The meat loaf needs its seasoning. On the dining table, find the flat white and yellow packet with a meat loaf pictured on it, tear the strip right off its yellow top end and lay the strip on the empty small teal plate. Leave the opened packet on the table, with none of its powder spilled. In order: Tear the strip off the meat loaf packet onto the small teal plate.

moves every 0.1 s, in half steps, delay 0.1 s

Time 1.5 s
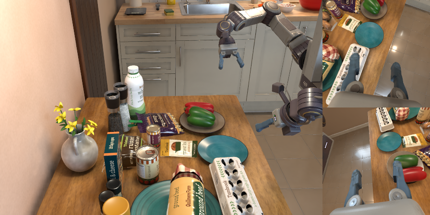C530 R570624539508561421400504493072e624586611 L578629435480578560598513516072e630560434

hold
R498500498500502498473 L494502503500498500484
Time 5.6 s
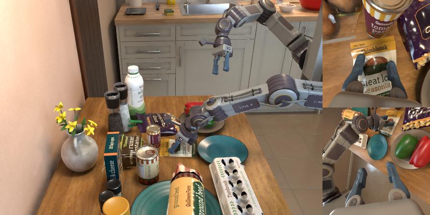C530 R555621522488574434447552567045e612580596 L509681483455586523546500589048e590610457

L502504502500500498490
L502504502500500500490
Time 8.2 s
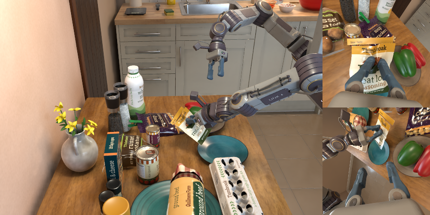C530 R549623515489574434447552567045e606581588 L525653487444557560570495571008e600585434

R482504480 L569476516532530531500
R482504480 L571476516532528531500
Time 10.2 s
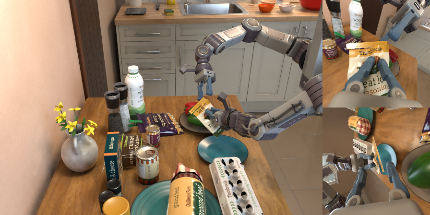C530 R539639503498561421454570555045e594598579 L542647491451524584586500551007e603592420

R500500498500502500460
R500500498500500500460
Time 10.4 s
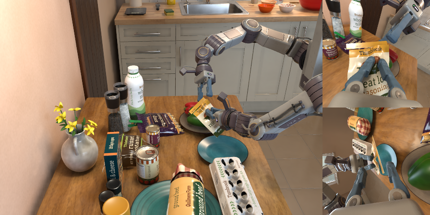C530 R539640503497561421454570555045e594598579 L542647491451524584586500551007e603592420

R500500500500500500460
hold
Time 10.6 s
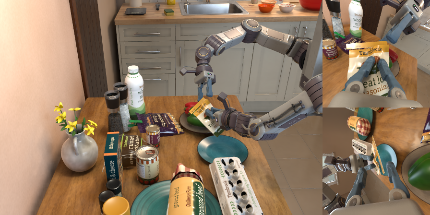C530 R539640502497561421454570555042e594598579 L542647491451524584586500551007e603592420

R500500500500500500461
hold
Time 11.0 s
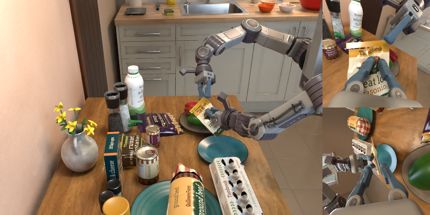C530 R539640503497561421454570555009e594598579 L542647491451524584586500551007e603592420

hold
hold
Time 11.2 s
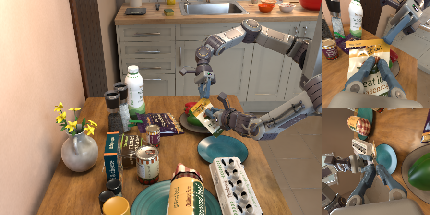C530 R539640502497561421454570555001e594598579 L542647491451524584586500551007e603592420

hold
hold
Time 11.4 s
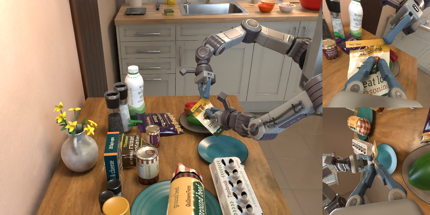C530 R539640502497561421454570555000e594598579 L542647491451524584586500551007e603592420

hold
hold
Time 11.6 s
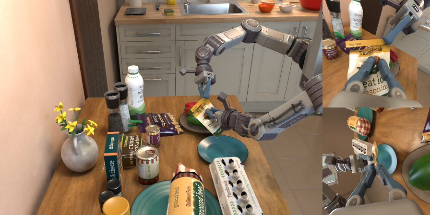C530 R539640502497561421454570555000e594598579 L542647491451524584586500551007e603592420

R498496504 L501504492496512506500
R495490508 L499508484491520513500
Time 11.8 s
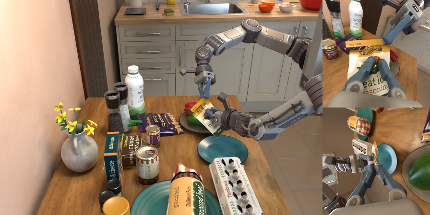C530 R539640502497561421454570555000e594598579 L542647491451524584586500551007e603592420

R495486512 L492510477489524515500
R497482516500500502500 L484510475491520513500
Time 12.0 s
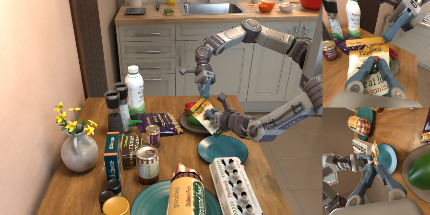C530 R539639503498561421454570555000e594598579 L542647490455525586589505545007e603593420

R504474526 L474506476
R514470529 L470504475498506504500
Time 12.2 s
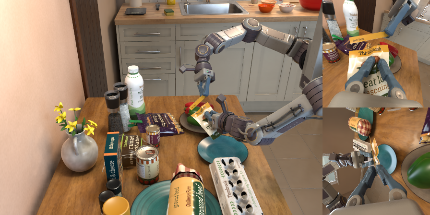C530 R538637505497561421454569555000e595597581 L540648488459525588591510539007e602595420

R521466532 L478502480
R523466532
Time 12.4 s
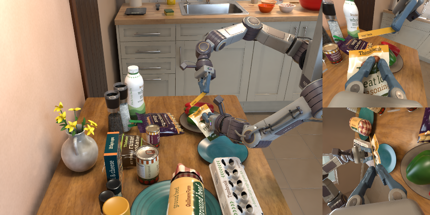C530 R539635507496561421454569555000e595596582 L538648486460526588592510539007e601596420

R518474526 L494500496
hold
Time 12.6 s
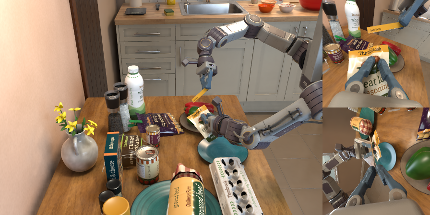C530 R542632510496561421454569555000e598594586 L537649485460526588592510538007e601597420

R504494504
hold
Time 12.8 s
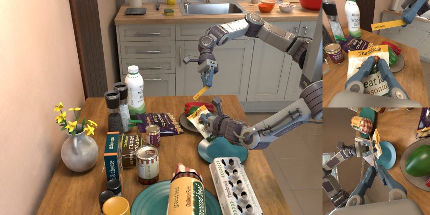C530 R542631510497561421454569555000e598593587 L537649485460526588592510538007e601597420

hold
hold
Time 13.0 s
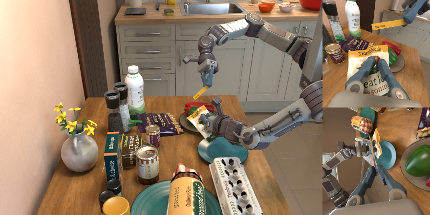C530 R542631510497561421454569555000e598593587 L537649485460526588592510539007e601597420

R532520479500504504500 L484504497496490496500
R564540459499508510500 L466510493495480492500
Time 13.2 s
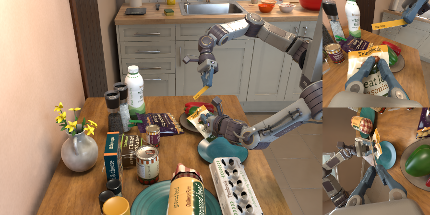C530 R543632510496561421454569555000e599593587 L536649485459526588591510539007e601597420

R587560441499512514500 L453516490493472487500e492488523
R592568435497514516500 L449518490491468485500e490490525
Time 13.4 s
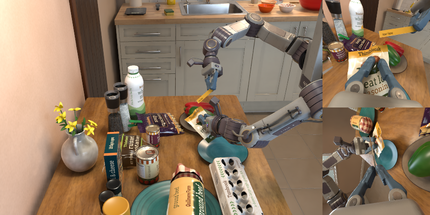C530 R549636506492561421453568557000e600595591 L533650484454529584589508545007e601596421

R580574432497512516500 L447518490491466485500e492488527
R564578429497512514500 L445518487491466485500
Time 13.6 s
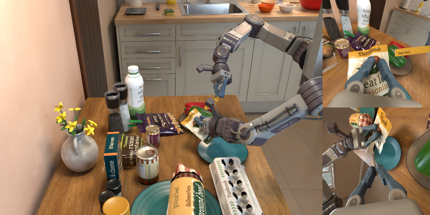C530 R555641502487560421453566558000e600595592 L530651483450532581586506551007e600596422

R544586427497510514500 L445518487491466487500
R530592424499510512500 L445518487491466487500
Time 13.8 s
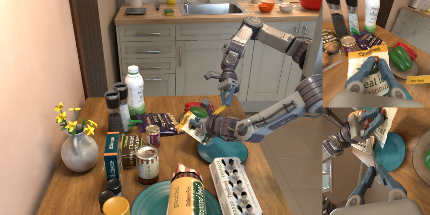C530 R560649494481558421452565559000e598599590 L524653482443537574580503560007e599595425

R516596423499510512500 L447518488491466485500
R508598426499510512500 L449518488491466485500
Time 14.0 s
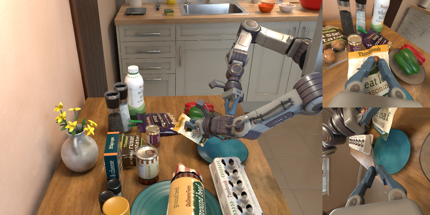C530 R562654490479558421451564560000e596601588 L521654482439540569576502565007e599595426

R503590438497508510500 L455520488491466485500
R502578454 L457522488491466485500
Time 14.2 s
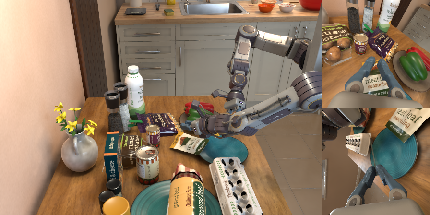C530 R562662484475557422451562561000e593605582 L517655481435544562570501572006e598595429

R500564472 L461528491491468487500
R499556484500502502500 L462532493491468487500
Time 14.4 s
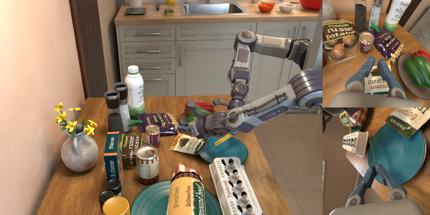C530 R563668480473556421451562561000e591610578 L514657480432548555563500578006e597595431

R497550490 L470540494491470487500
R497544492 L478548494493472487500
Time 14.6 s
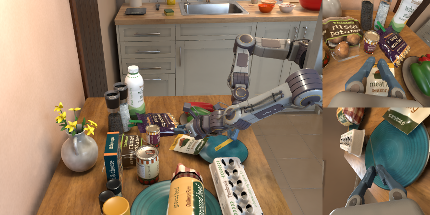C530 R562672479473556422451562561000e590613575 L511660479429551549556499583006e596595434

R497532494 L484550497493474489500
R498518496500500500514 L488552497495476490500
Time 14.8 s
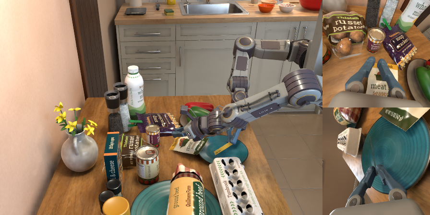C530 R562676478472556422451562561000e589616574 L509664479428555542550499587006e595597437

R500504496 L490550499495482492500
R502498496 L490546499497486494500
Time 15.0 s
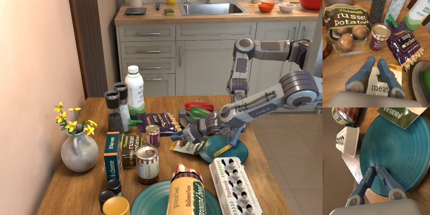C530 R562677478472556422451562561000e589617573 L508668478427557537544499590006e593599439

R504494494 L490542501496488496500
R504494494 L488542499496490496500
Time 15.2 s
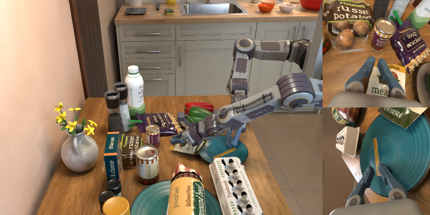C530 R562677478472556422451562561014e589617573 L507672478426559534541499591006e592601441

R504498496 L488542501496490496500
L490538499496490496500
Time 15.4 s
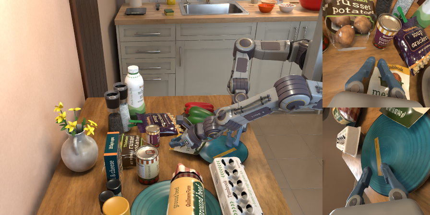C530 R562676477472556422451562561020e589617573 L506675478426560531538499592006e591603442

L494528501
hold
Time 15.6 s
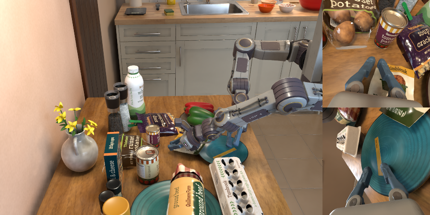C530 R563676477472556422451562561020e589617573 L505678478426561528536500593006e591606444

L498506500500498500500
hold
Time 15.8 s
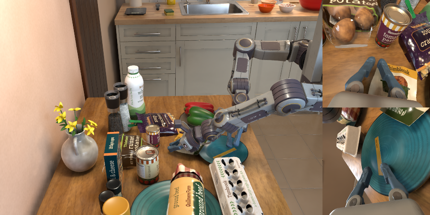C530 R563676477472556422451562561020e589617573 L505679478426562528535500594006e590608445

hold
hold
R503476510 L500500500500500500540
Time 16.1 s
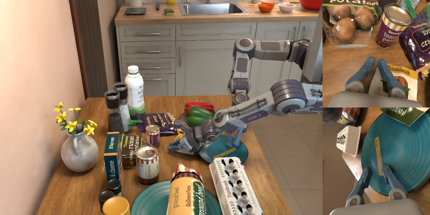C530 R563676477472556422451562561020e589617573 L505679478426562527535500594006e590608445

R506454519 L500500500500500500540
R508436529 L500500500500500500540
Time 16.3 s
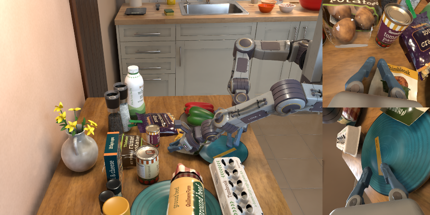C530 R563676477472556422451562561020e589617573 L505679478426562527535500594006e590608445

R509432533502500500530 L500500502500500500540
R511434539508496505500 L500500500500500500540
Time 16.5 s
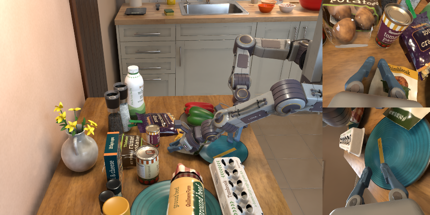C530 R564670480472556422451562561020e591611577 L505679478426562527535500594015e590608445

R510436547513492509500 L500500500500500500540
R509442557523486516500 L500500500500500500540
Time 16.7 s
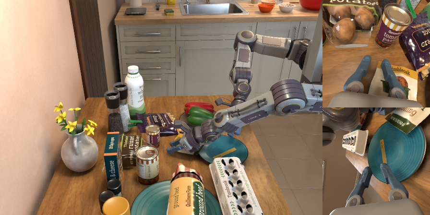C530 R564666482472556422450561562020e591609579 L505679478426562527535500594028e590608445

R509446565530482521500 L500500500500500500535
R508450571534480525500
